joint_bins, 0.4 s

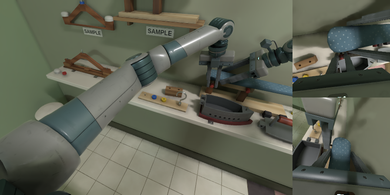R joints 95 26 -96 54 -46 61 104, 832 -95 956, 18 70 -69, 98 -4 21, 81. L joints 86 1 -63 52 72 -97 46, 772 -49 931, 10 -18 -98, -4 -98 17, 24. Torso joints 589. Base. Camera 134 33 1323, 70 30 -65, 39 -92 0

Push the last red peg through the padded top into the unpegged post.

128 128 128 128 128 128 128 141 122 142 124 170 118 136 153 48 128 128 128 128
